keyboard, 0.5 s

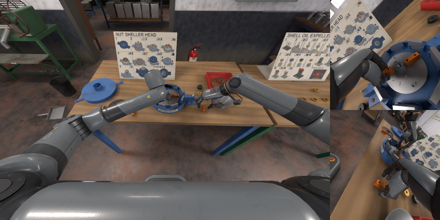R 232 515 397, 0 100 0, -96 0 28, 39, tips 17 19 123, 26 74 125, 6 74 125, -13 41 67. L -24 493 485, 0 100 3, -5 3 -100, 6, tips 16 -34 123, 24 -56 125, 6 -56 124, -14 -43 57. Base. Head 0 54. Camera 552, 0 81 58, 100 0 0

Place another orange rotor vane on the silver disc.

R> d1 f19 w1 x31 thumb 0 8 0 index -1 -10 0 middle 0 -12 0 L> f9 x6
